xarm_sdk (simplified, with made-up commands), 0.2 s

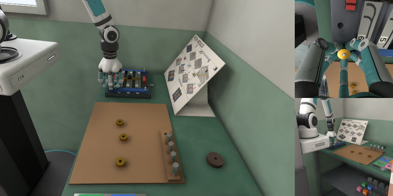R 390 215 55, 0 0 -100, 74 -67 0, 24, tips 0 -19 145, 19 -7 145, 12 16 145, -11 16 145, -19 -6 146. Base. Camera 601 -517 502, -3 83 -56, 99 9 8
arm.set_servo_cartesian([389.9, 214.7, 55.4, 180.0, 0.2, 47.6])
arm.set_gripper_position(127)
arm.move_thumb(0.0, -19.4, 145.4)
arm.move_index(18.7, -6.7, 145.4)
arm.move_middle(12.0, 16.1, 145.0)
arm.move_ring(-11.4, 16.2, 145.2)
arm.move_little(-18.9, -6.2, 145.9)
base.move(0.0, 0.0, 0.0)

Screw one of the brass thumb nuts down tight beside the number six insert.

arm.set_servo_cartesian([390.2, 214.6, 57.4, 180.0, 0.0, 21.3])
arm.set_gripper_position(46)
arm.move_thumb(0.0, -5.3, 137.9)
arm.move_index(-0.4, 2.0, 133.4)
arm.move_middle(0.3, 0.9, 134.0)
arm.move_ring(-1.0, -1.3, 133.3)
arm.move_little(3.0, 0.4, 132.7)
base.move(-0.2, 0.0, 0.0)
